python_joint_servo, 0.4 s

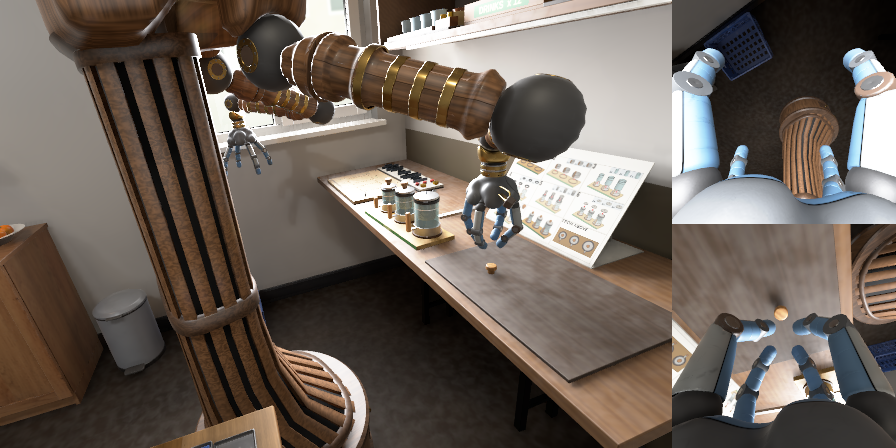R joints 71 75 -109 114 69 -79 -53, 565 -360 108, 0 1 -100, -19 98 1, 41, tips 0 -30 179, 31 0 178, 0 31 179, -31 0 179. L joints 8 68 92 121 -69 -100 56, 267 686 210, 0 0 -100, 100 7 0, 195, tips 0 110 179, 110 0 179, 0 -110 179, -110 0 179. Torso joints 391. Base. Camera -200 -908 570, 45 80 -39, 84 -52 -12
right.servo_j([1.231, 1.313, -1.896, 1.983, 1.201, -1.381, -0.933])
right.gripper.move(0.041)
right.move_thumb(0.000, -0.030, 0.179)
right.move_index(0.031, 0.000, 0.178)
right.move_middle(0.000, 0.031, 0.179)
right.move_ring(-0.031, 0.000, 0.179)
left.servo_j([0.139, 1.183, 1.609, 2.118, -1.212, -1.738, 0.983])
left.gripper.move(0.195)
left.move_thumb(0.000, 0.110, 0.179)
left.move_index(0.110, 0.000, 0.179)
left.move_middle(0.000, -0.110, 0.179)
left.move_ring(-0.110, 0.000, 0.179)
torso.move(0.391)
base.move(0.000, 0.000, 0.000)

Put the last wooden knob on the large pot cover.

right.servo_j([1.247, 1.276, -1.962, 1.920, 1.150, -1.320, -1.057])
right.move_thumb(0.000, -0.031, 0.179)
right.move_middle(0.001, 0.030, 0.178)
right.move_ring(-0.030, 0.000, 0.179)
